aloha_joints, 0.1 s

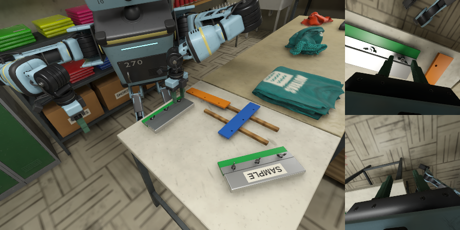R joints 130 58 -92 115 95 -92 -64, 471 -279 122, 1 0 -100, -86 -51 -1, 55. L joints 142 34 -117 139 88 -67 -41, 327 131 44, 1 0 -100, -60 80 -1, 47. Torso joints 334. Base. Camera 1019 5 566, -74 9 -67, 21 97 -11
[2.475, 0.588, -2.050, 2.433, 1.543, -1.170, -0.719, 0.43, 2.267, 1.013, -1.604, 2.000, 1.666, -1.613, -1.121, 0.50, 0.334, 0.000, 0.000, 0.000]

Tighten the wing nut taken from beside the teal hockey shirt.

[2.482, 0.587, -2.048, 2.435, 1.548, -1.172, -0.224, 0.43, 2.271, 1.013, -1.602, 2.000, 1.669, -1.617, -1.120, 0.50, 0.332, 0.000, 0.000, 0.000]
